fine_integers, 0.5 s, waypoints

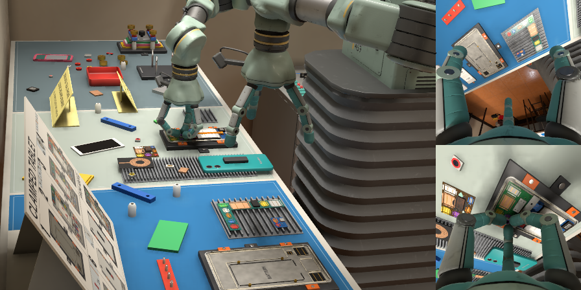R 467 -185 25, 0 0 -100, -100 -2 0, 8, tips 0 -12 133, 10 5 132, -11 6 133. L 409 262 221, 0 0 -100, 0 -100 0, 142, tips 0 82 147, 71 -41 147, -71 -41 147. Base. Camera 786 1410 696, -23 -89 -39, -97 22 6
46699,-18503,2477,22404,-22000,-2,793,0,-1230,13268,962,546,13236,-1082,633,13258,40914,26210,22100,-31412,-3,28,14210,0,8201,14657,7108,-4107,14653,-7108,-4106,14653,0,0,0

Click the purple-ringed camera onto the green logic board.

46694,-18484,1937,22408,-22000,-3,1195,0,-1502,13260,1192,692,13245,-1308,773,13226,40909,26201,22104,-31420,-2,29,14210,0,8202,14656,7109,-4107,14652,-7108,-4106,14653,-7,2,0
